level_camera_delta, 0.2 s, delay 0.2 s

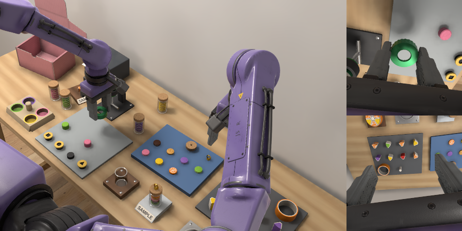R 174 675 615, 0 100 0, -82 0 57, 94. L -162 902 952, 0 100 0, -65 0 -76, 42. Base. Camera 983, 5 69 72, 100 -7 0

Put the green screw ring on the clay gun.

R500500500 L507432529500462500492 B500500500
